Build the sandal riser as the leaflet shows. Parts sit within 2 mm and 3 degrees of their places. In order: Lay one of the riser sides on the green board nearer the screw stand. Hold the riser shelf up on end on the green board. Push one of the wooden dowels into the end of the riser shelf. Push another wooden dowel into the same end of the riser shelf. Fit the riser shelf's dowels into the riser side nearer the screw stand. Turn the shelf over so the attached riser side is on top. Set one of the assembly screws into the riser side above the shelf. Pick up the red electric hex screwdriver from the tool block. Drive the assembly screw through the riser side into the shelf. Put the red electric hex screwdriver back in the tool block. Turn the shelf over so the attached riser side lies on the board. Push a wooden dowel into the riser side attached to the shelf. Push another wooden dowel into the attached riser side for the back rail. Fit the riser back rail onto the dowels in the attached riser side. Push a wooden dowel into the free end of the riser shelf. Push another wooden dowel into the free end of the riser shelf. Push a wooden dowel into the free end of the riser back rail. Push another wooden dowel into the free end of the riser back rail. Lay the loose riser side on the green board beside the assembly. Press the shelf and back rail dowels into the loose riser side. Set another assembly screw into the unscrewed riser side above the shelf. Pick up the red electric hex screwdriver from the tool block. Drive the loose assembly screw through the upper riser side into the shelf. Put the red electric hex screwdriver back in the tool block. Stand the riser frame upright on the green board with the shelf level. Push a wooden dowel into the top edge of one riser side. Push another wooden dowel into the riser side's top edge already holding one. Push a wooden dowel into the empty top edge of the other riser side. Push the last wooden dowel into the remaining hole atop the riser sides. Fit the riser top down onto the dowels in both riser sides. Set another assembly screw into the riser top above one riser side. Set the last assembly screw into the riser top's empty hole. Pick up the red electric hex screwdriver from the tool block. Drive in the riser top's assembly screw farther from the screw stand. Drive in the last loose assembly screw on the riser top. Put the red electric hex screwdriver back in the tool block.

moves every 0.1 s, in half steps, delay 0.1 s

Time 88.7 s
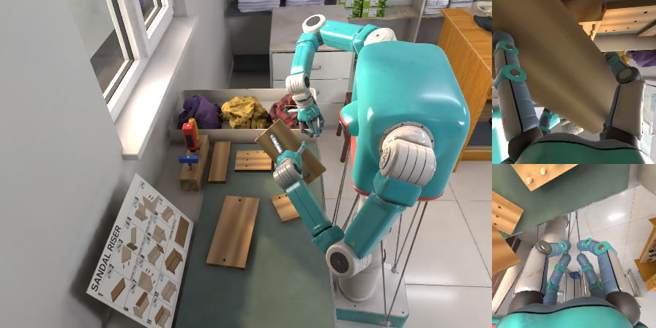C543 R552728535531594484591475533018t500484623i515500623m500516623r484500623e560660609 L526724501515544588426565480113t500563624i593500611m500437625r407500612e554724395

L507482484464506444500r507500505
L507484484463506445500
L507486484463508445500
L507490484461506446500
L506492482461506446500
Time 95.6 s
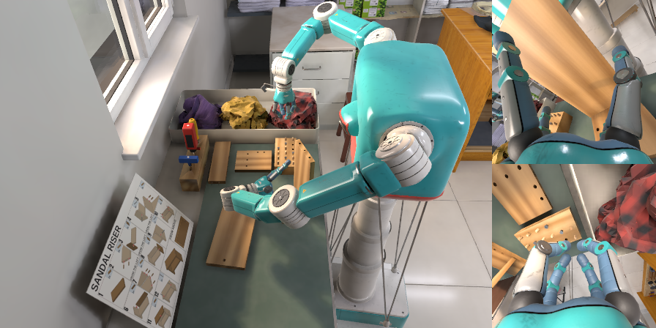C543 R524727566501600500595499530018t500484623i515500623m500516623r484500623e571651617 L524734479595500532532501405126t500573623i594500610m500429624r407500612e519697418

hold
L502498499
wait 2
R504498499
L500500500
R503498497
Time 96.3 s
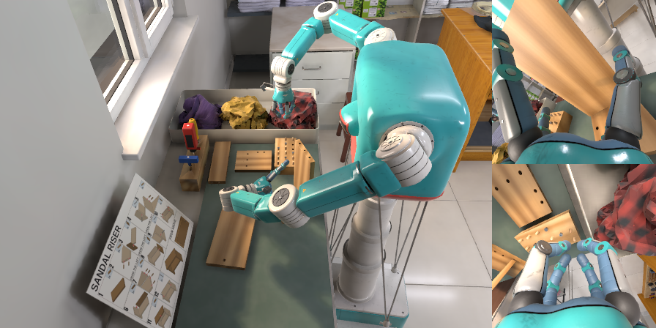C543 R524727567500600500595500530018t500484623i515500623m500516623r484500623e571650617 L523734478595500532532501405126t500573623i596500609m500427623r404500609e519697418

hold
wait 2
Li499500501r501500501
Li494500505r506500505
Li485500510r515500510
Li480500513r520500513
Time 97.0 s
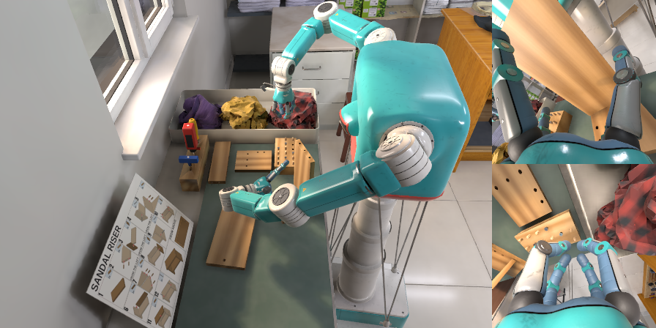C543 R524727566500600500595500530018t500484623i515500623m500516623r484500623e571651617 L523734478595500532532501405126t500573623i595500610m500427623r405500610e519697419

Li482500510r518500510
hold
hold
hold
hold
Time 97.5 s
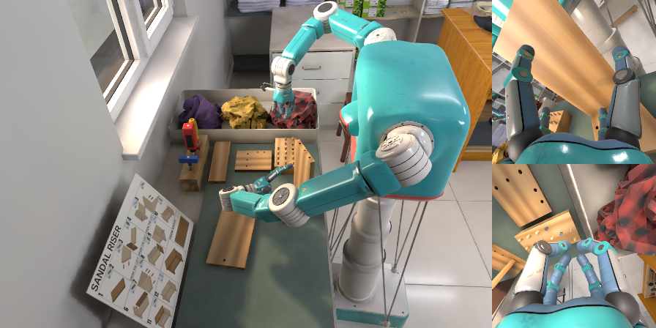C543 R524727566500600500595500530018t500484623i515500623m500516623r484500623e571651617 L523734478595500532532501405126t500573623i573500623m500427623r427500623e519697419

R503494500 L502492499
R503480500e507500502 L502480499e498480501
R500462500e511496504 L502464499e499460506
R500452500e513490503 L503450500e497448503
R503448500e511486501 L503446500e495450497
R503448497e510484502 L502448499e495450494
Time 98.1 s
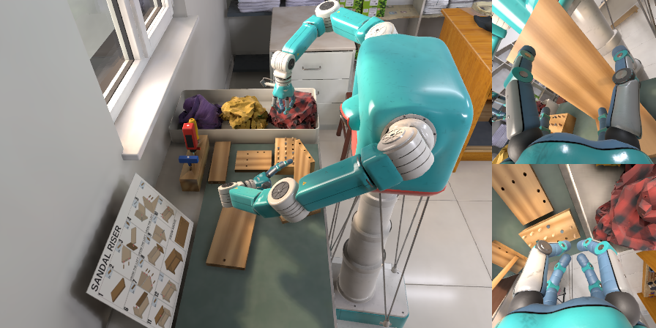C543 R524720567500600500595500530018t500484623i515500623m500516623r484500623e573649617 L523727478595500532532501405126t500573623i573500623m500427623r427500623e518690419

R502454499e508484501 L502456499e498454501
R503468500e507490499 L502468499e503462513
Re506506498
hold
hold
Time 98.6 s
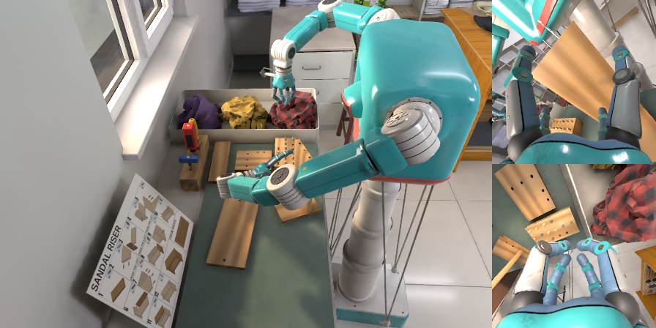C543 R524710566500600500595500530018t500484623i515500623m500516623r484500623e575647617 L523718478595500532532501405126t500573623i573500623m500427623r427500623e518679419

hold
hold
B500500501
B500500507
B500500519
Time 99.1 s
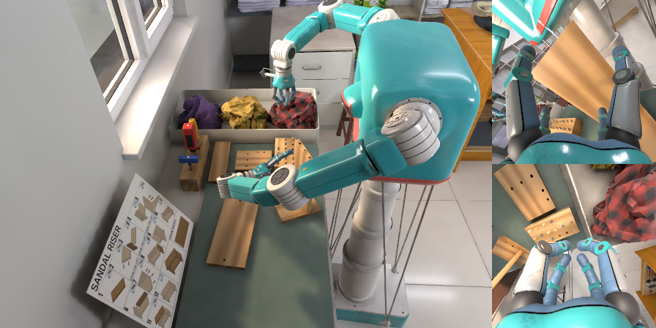C543 R524711566500600500595500530018t500484623i515500623m500516623r484500623e575647617 L523718478595500532532501405126t500573623i573500623m500427623r427500623e518680419

B500500534
R500496497 B500501546
B500503555
L499498498 B500504563
B500506571
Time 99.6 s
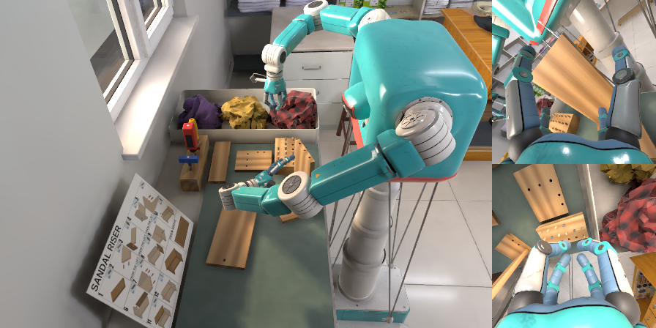C543 R514710557500600500591500542018t500484623i515500623m500516623r484500623e558647614 L524718470590501543543501410126t500573623i573500623m500427623r427500623e526680411

R499498498 B500508575
B500510575
B500513573
B501515571
R503498500 B501518566
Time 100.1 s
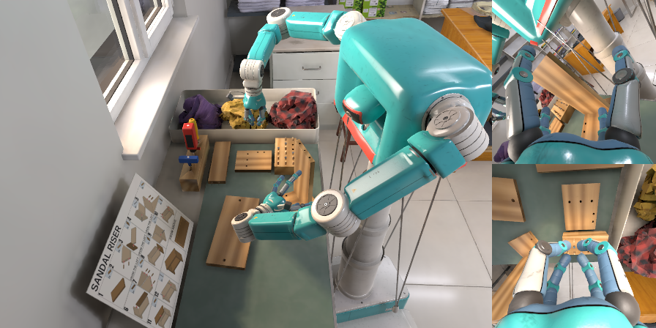C543 R494710533500600500576500565018t500484623i515500623m500516623r484500623e521647599 L528718451575500566566501425126t500573623i573500623m500427623r427500623e546680395

B501520557
B502522551
B504524542
B504525526
R498498501 B503526507
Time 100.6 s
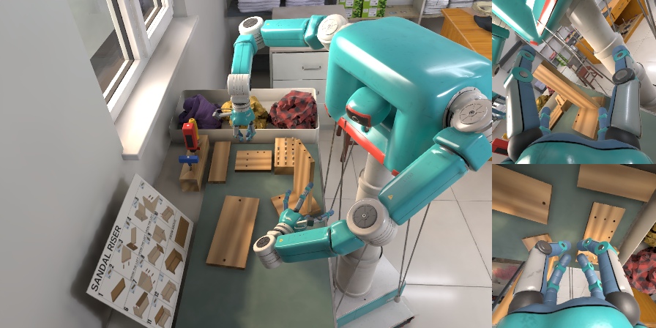C543 R485710511500600500560500580018t500484623i515500623m500516623r484500623e496647582 L535718439559501581581501441126t500573623i573500623m500427623r427500623e564680387

hold
hold
hold
hold
hold
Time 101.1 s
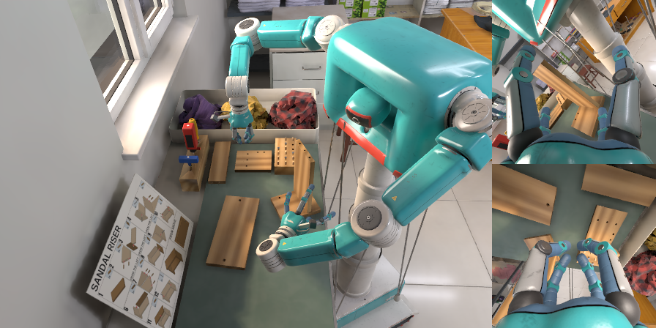C543 R484710510500600500559500580018t500484623i515500623m500516623r484500623e495647581 L535718438558500581581501442126t500573623i573500623m500427623r427500623e565680387

hold
hold
hold
hold
Lt500499500i498500501m500501500r502500501 B500500500
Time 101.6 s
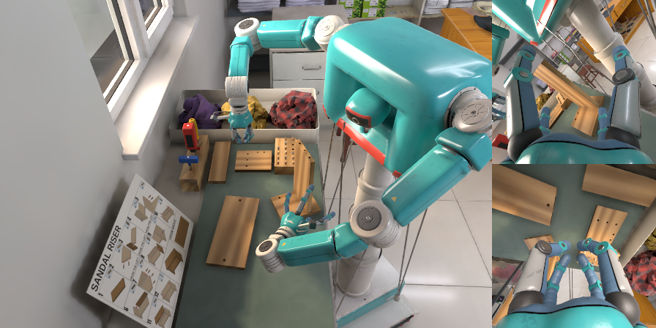C543 R484710510500600500559500580018t500484623i515500623m500516623r484500623e495647581 L534718438558500581581501442126t500573623i573500623m500427623r427500623e565680387

L503498500502502509500t500490500i490500501m500509500r510500501
L507500496504502520500t500488500i487500500m500512500r512500500
L507504496508504538500t500489500r511500500
R498498501 L506508492509506552500t500492499i490500499m500510499r509500499
R501498502 L509508492511506561500t500494500i489500500m500510500r510500500
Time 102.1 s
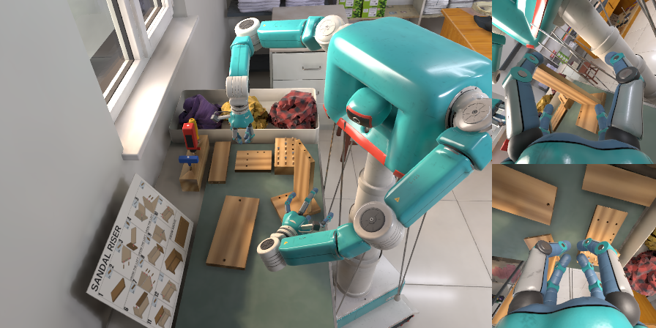C543 R484710510500600500559500581018t500484623i515500623m500516623r484500623e495647581 L536719437559507581579515441110t500562624i561500624m500438624r438500624e566679384

L512508493511506564500t500495500i488500500m500511500r511500500
L516510495510506566500t500495500i488500500m500511500r511500500
L516510495510506566500t500493500i488500500m500511500r511500500
L516508495509506565500t500492500i488500500m500511500r511500500
L516508495508506563500t500492500i489500500m500512500r512500500
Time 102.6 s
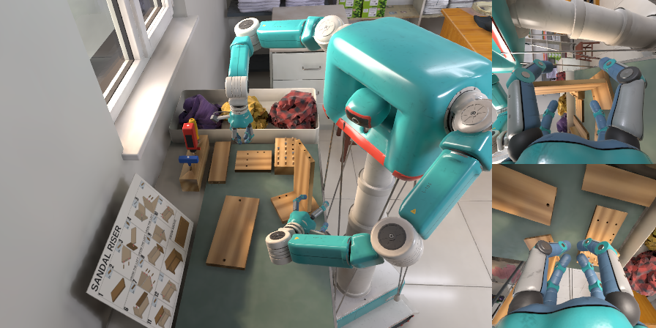C543 R484711510500600500559500581018t500484623i515500623m500516623r484500623e495647581 L538723435552532579552562441086t500553623i546500623m500453624r453500623e573677371

R502496499 L519510495508506566500t500492500i495500500m500505500r505500500
L520510496508504566500t500492500i496500500m500506500r505500500
L520510499506504565500t500489500r504500500
R501498502 L518510500506506565500t500492498i485500496m500516496r516500496
L520510502505506566500t500498500i499500500m500502500r502500500e569518477
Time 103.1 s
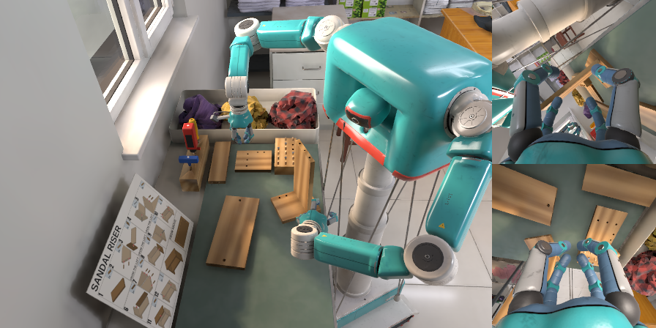C543 R484710510500600500559500580018t500484623i515500623m500516623r484500623e495647581 L542727434530551581503584445063t500540623i536500623m500463624r463500624e588677359

L521510504505506566500t500493499i491500498m500509498r509500498
L521510506505506566500t500499500i506500501m500494501r494500501
L518510506503506564500
L518510509503506564500t500502500i506500501
L517510512503506564500t500501501
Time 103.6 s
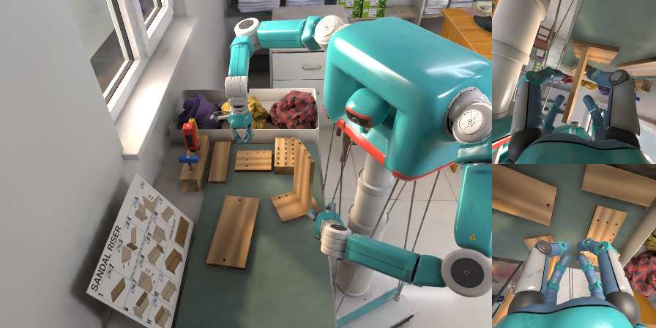C543 R484710510500600500559500580018t500484623i515500623m500516623r484500623e495647581 L546730435500557582451572451052t500534622i532500622m500468623r468500623e606681354

L517510515502508566500
L513510515502508566500
L511510520502510566500
L509508524502510566500
L506508526502512566500
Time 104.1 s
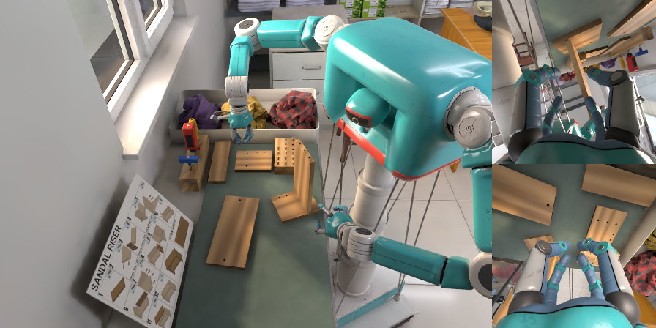C543 R484711510500600500559500580018t500484623i515500623m500516623r484500623e495647581 L549733439474546585415531458056t500535623i535500623m500465623r465500623e623689358

L503506529499512565500
L498504533499512565500
L495502535502514566500
L490502542502516566500
L485500545502516566500
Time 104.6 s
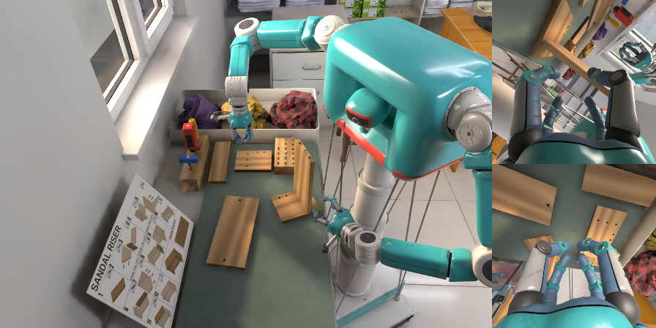C543 R484710510500600500559500580018t500484623i515500623m500516623r484500623e495647581 L548734447462524589408476468056t500535623i535500623m500465623r465500623e633701373

L480496548502516563500
L477494545500514557500
L482496535500512544500
L489496524500508528500
L495496512500504516500
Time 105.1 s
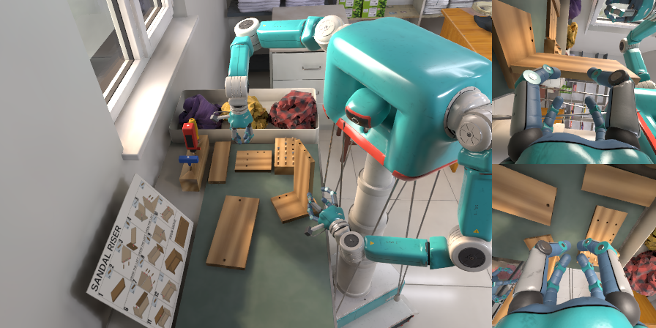C543 R484711510500600500559500580018t500484623i515500623m500516623r484500623e495647581 L543734458467502594429433477056t500535623i535500623m500465623r465500623e628710389

hold
L500498500500500500500
hold
L501498502
L499498506
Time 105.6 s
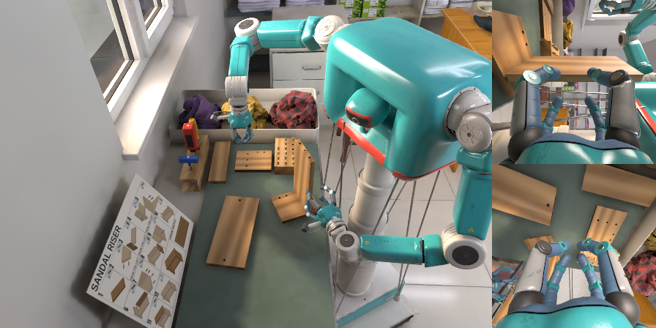C543 R484710510500600500559500580018t500484623i515500623m500516623r484500623e495647581 L543733460469500595433429478056t500535623i535500623m500465623r465500623e626710391

L499498514
L493498526500502500500
L487498541
L485498554
L483496561503500500500
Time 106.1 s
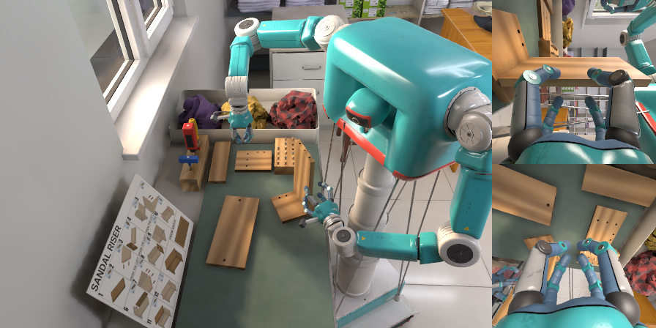C543 R484710510500600500559500580018t500484623i515500623m500516623r484500623e495647581 L541733465470500595433429479056t500535623i535500623m500465623r465500623e623711394

L481496562
L483498558500500500500
L485498548
L488498536
L493498523
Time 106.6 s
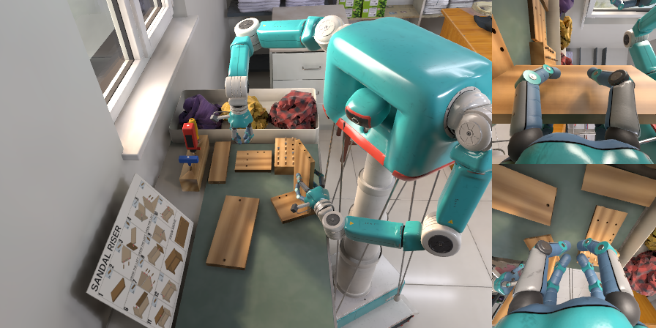C543 R484711510500600500559500580018t500484623i515500623m500516623r484500623e495647581 L536733481470499595433429478056t500535623i535500623m500465623r465500623e617713403

L497496513
L499496506
L501498502
hold
hold
Lt500494499i496500500m500505500r504500500
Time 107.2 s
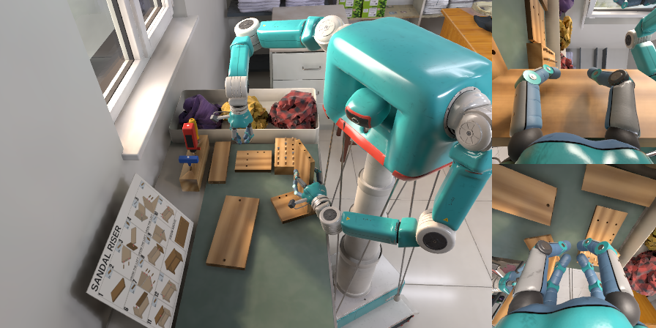C543 R484710510500600500559500580018t500484623i515500623m500516623r484500623e495647581 L535733484470499595433429478056t500535623i535500623m500465623r465500623e615713405

hold
Lt500495500i496500500r504500500
Lt500496500i496500500m500504500r504500500
Lt500496500i496500500m500504500r504500500
Lt500495500i496500500m500504500r504500500
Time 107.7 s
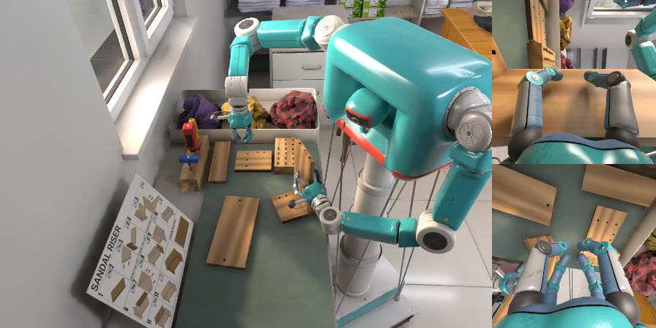C543 R484711510500600500559500580018t500484623i515500623m500516623r484500623e495647581 L535733484470499595433429478044t500528623i530500623m500471623r470500623e615713405

Lt500496500i496500500m500504500r504500500
Lt500496500i496500500m500504500r504500500
Lt500496500i496500500m500504500r504500500
Lt500496500i496500500m500504500r504500500
Lt500496500i496500500m500504500r504500500
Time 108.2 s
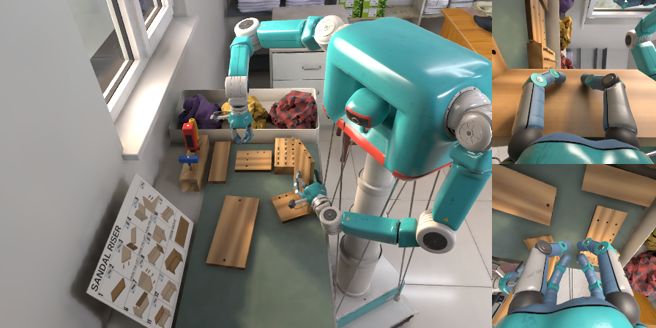C543 R484710510500600500559500580018t500484623i515500623m500516623r484500623e495647581 L535733484470499595433429478032t500522623i524500623m500476623r475500623e615713405

Lt500501500i496500500m500504500r504500500
Li496500500m500504500r504500500
Li496500500m500505500r504500500
Li501500500m500505500r504500500
Li501500500m500505500r504500500
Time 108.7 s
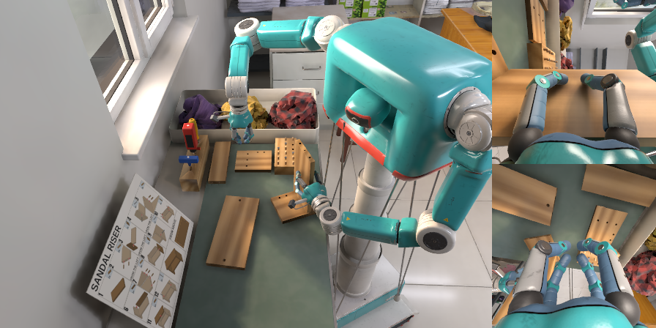C543 R484711510500600500559500580018t500484623i515500623m500516623r484500623e495647581 L535733484470499595433429478027t500523623i521500623m500482623r481500623e615713405

Lm500500499r505500500
Lm500499500r505500500
Li498500499m500502499r501500499
Lt500486494i479500490m500521489r518500489
Lt500474484i464500475m500536473r533500473
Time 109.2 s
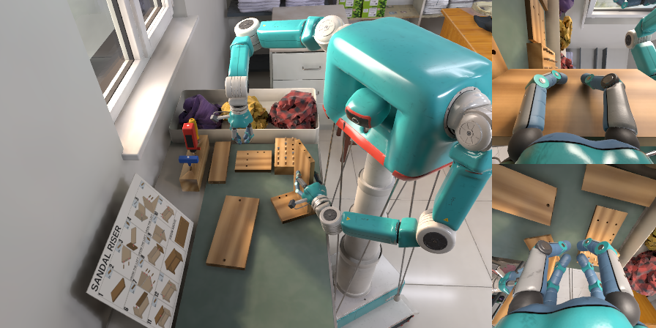C543 R484710510500600500559500580018t500484623i515500623m500516623r484500623e495647581 L535733484470499595433429478026t500523623i522500623m500483623r484500623e615713405

Lt500467476i457500462m500541460r541500460
Lt500470478m500540461r539500462
hold
hold
hold
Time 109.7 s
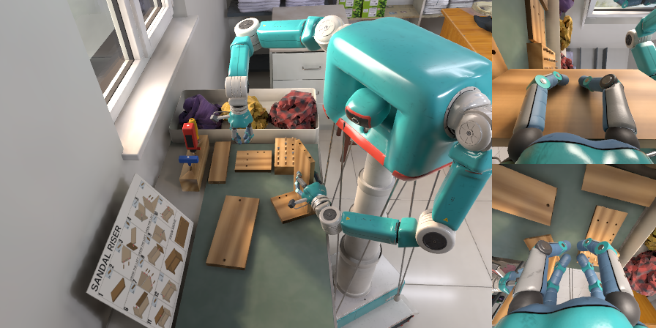C543 R484711510500600500559500580018t500484623i515500623m500516623r484500623e495647581 L535733484470499595433429479019t500519621i520500622m500486622r486500622e615713405

L502500499
L502504499
L503510497
L505516496
L505524496
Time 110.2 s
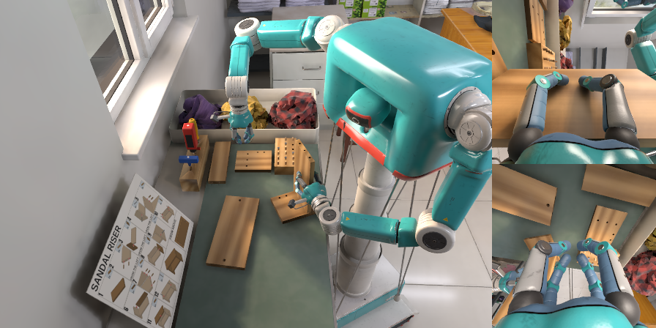C543 R484710510500600500559500580018t500484623i515500623m500516623r484500623e495647581 L535733484470498595433429478019t500519621i520500622m500486622r486500622e615713405

L506530495
L505530493
L505532493
hold
hold
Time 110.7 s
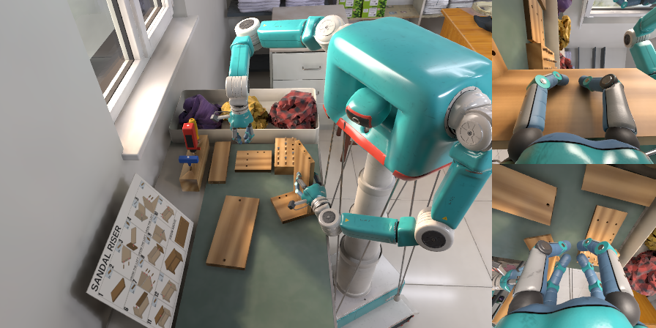C543 R484710510500600500559500580018t500484623i515500623m500516623r484500623e495647581 L535734484470497595434428477019t500519621i520500622m500486622r486500622e614713406

R509510508500500497500 L505520493
R522522518503500495500 L503508495
R541542531504500492500 L502488496
R560558544504500489500 L499464496499500496500e509498485
R574568553502500490500 L492442494506500485500
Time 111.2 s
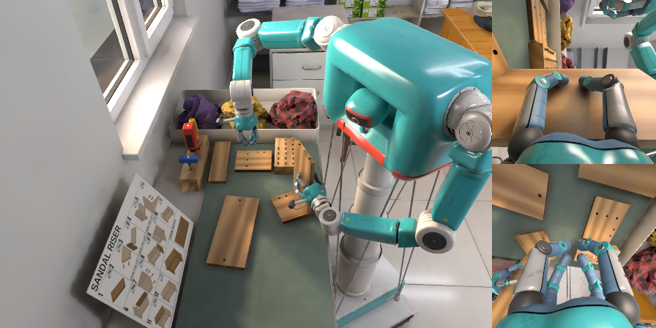C543 R490718515505600502559495580018t500484623i515500623m500516623r484500623e497649583 L535733484470500595433429479019t500518621i520500622m500486622r486500621e615713405

R581572555502500493500 L486436493508500472500
R586574554500500500500 L479440484513500459500
R587570550498500507500 L474444475515500446500
R588562544496500511500 L473452470517502439500
R584556540496500511500 L476460471519504438500
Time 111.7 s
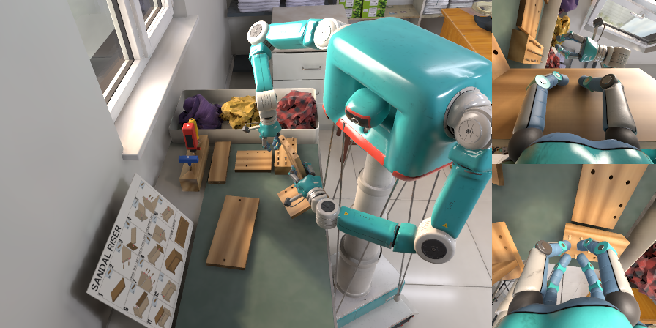C543 R512737529505600502559495580018t500484623i515500623m500516623r484500623e507656594 L530719479471501596412460474019t500518621i520500622m500486622r486500622e611710395

R565540529496500508500 L477466469519504438500
R542524517497500505500 L479470468516504438500
R519512508 L481476467515504436500
L485482466515504436500
L489486468514504435500
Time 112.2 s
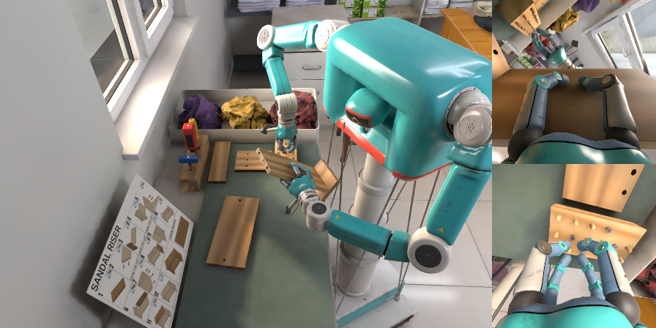C543 R524746534500600500560500580018t500484623i515500623m500516623r484500623e516662600 L524712471476502597405519476019t500518621i520500622m500486622r486500622e601704384

L490490469514506435500
L490494469512506436500m500540460
L494498471512504436500
L498502473511504434500
L503506475511506434500
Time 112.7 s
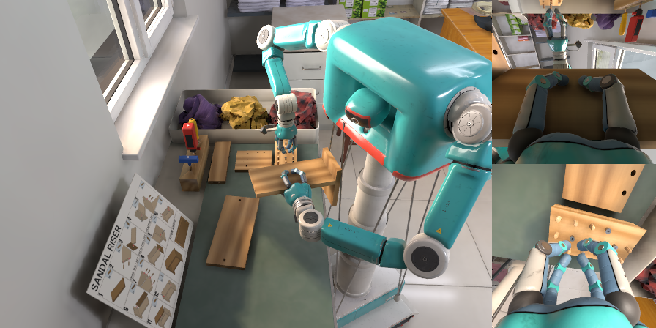C543 R524746534500600500560500580018t500484623i515500623m500516623r484500623e516662600 L522711463482503598432571485019t500518621i520500622m500486622r486500622e595697376

L504510476508506434500
L505512478508504434500
L509516480508502434500
L513518481508504434500
L516522485508504434500
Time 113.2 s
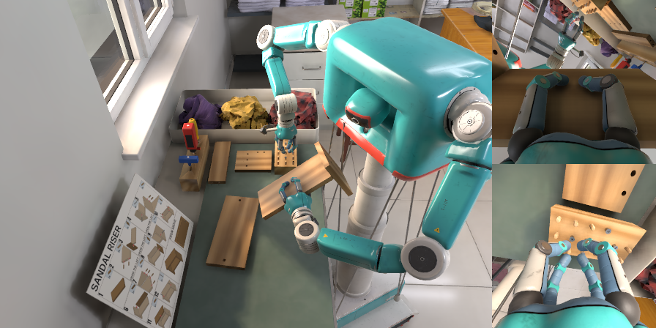C543 R524746534500600500560500580018t500484623i515500623m500516623r484500623e516662600 L524715456489504599484599494019t500518621i520500622m500486622r486500622e591692371

L518524488506502435500
L522528489506502435500
L525530493506502435500e504504502
L526534497506500435500e507506505
L528534500506500438500
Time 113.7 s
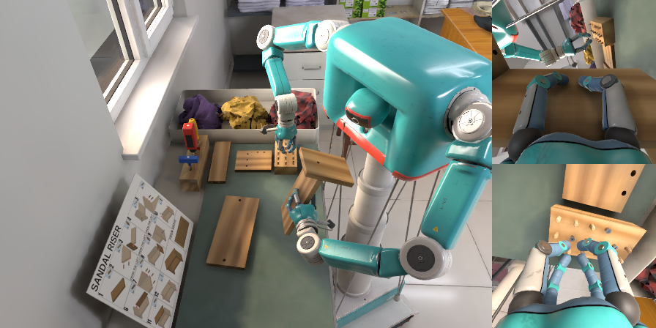C543 R524746534500600500560500580018t500484623i515500623m500516623r484500623e516662599 L529724453494503600543590500019t500518621i520500622m500486622r486500622e591691370

L526536500504500451500
R503498500 L520534502502500465500
L511524501502500480500
L506514501499500493500
L501504502
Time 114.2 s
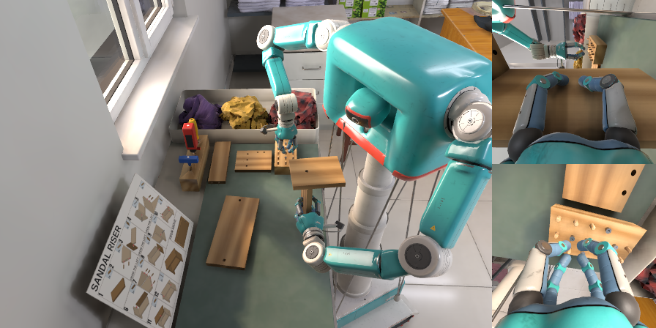C543 R524746534500600500560500580018t500484623i515500623m500516623r484500623e516662599 L533733453495502600571570502019t500518621i520500622m500486622r486500622e591693372

hold
hold
hold
hold
hold
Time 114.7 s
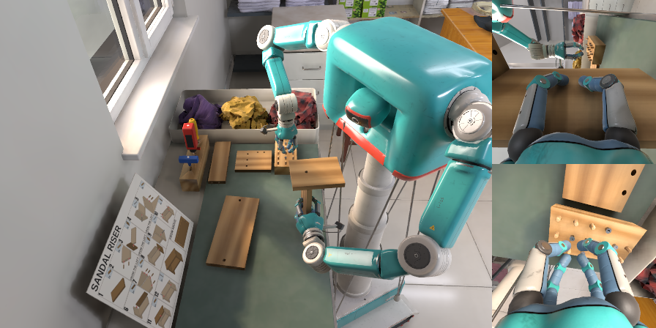C543 R524746534500600500560500580018t500484623i515500623m500516623r484500623e516662599 L533734453495502600571570502019t500518621i520500622m500486622r486500622e591693373

R498498501
hold
hold
hold
L503502500503498500500
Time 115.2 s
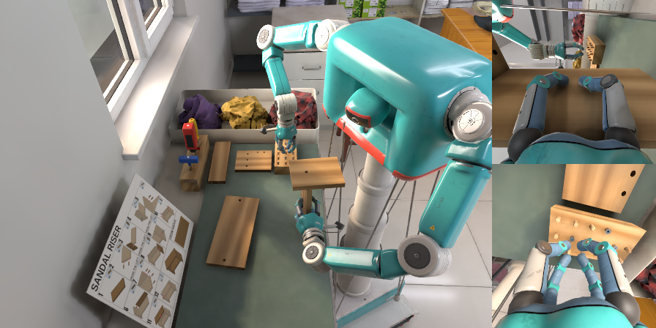C543 R524746534500600500560500580018t500484623i515500623m500516623r484500623e516662599 L533734453495503600571570502019t500518621i520500622m500486622r486500622e591693373

L503508500
L503514500503498500500
L503518500503496500500
L504518502503496500500
L501514502
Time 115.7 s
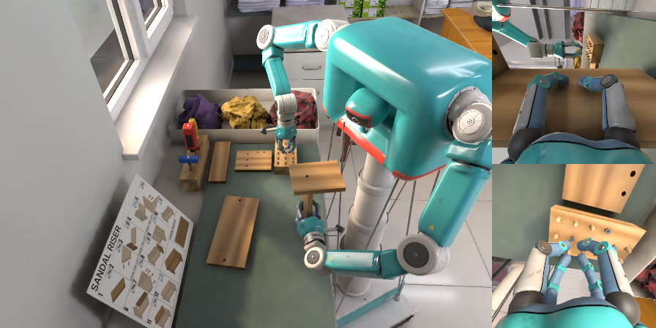C543 R524746534500600500560500580018t500484623i515500623m500516623r484500623e516662599 L534738453492500600571571506019t500518621i520500622m500486622r486500622e592695376

L500508500m500540459
L501506502
hold
hold
R500506500
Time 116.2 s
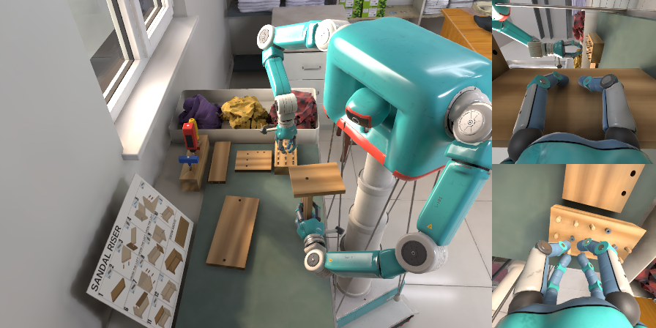C543 R524746534500600500560500580018t500484623i515500623m500516623r484500623e516662599 L533739453492498600570571507019t500518621i520500622m500486622r486500622e592696378

R502516499 L501508502
R500526497
R499532496e498520488 L504510502
R499530498
R500524500 L503512500
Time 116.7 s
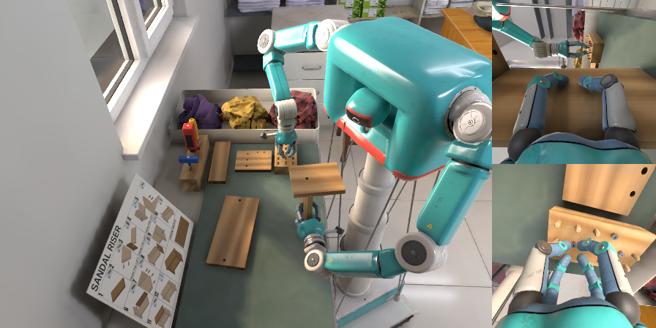C543 R524752533500600500560500580018t500484623i515500623m500516623r484500623e516665598 L534739453492498600570571507019t500518621i520500622m500486622r486500622e592696378

R500516500
R501508502
hold
R500500500
hold
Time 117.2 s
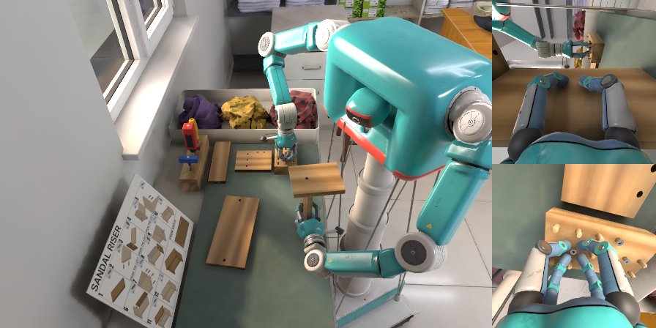C543 R524756533500600500560500580018t500484623i515500623m500516623r484500623e517668597 L533739453492498600570571507019t500518621i520500622m500486622r487500621e592697378

hold
Rt500504500i496500500m500495500r504500500
Rt500505500i495500500r505500500
Rt500505500i495500500m500494500
Rt500505500i495500500m500499499r505500500
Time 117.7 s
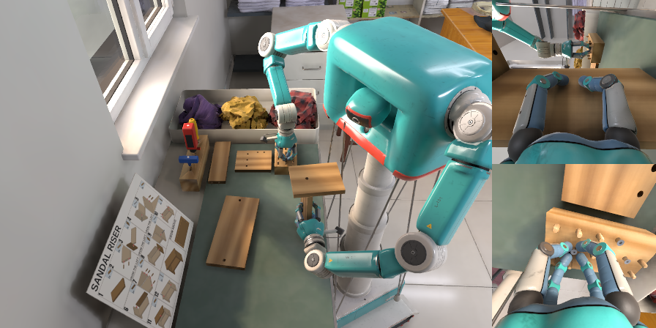C543 R524756533500600500560500580011t500488623i512500623m500513624r487500623e517668597 L533739453492498600570571507019t500518621i520500622m500486622r486500621e592697378

Rt500505500i495500500r505500500
Rt500500499i498500500r505500500
Rt500503498i495500497m500494498r505500497
Rt500508495i487500492m500486494r512500492
Rt500513492i480500487m500480489r518500487
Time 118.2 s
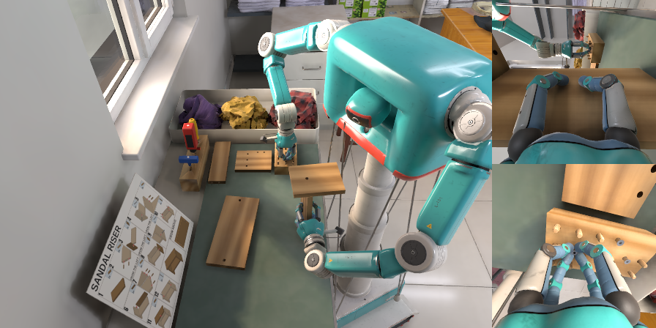C543 R524756533500600500560500580007t500490623i510500624m500511623r490500624e517668597 L533739453492498600570571507019t500518621i520500622m500486622r487500621e592697378

Rt500513492i480500487m500481488r519500487
Rm500484490r516500490
Rt500511494i483500489
Lt500471480m500541458r538500463
hold
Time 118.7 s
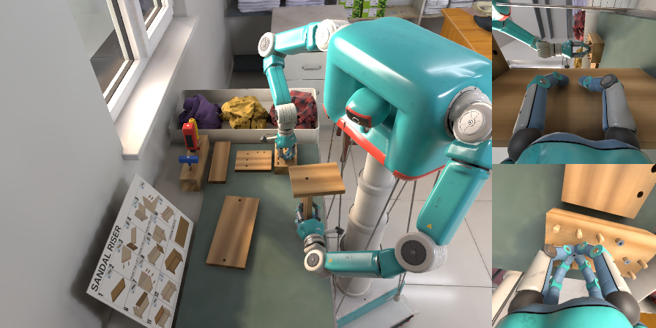C543 R524756533500600500560500580001t500493622i507500622m500508622r493500621e517668597 L533739453492498600570571507019t500518621i520500622m500486622r487500621e592697378

hold
R500488500
R500474500
R500456500
R499440498
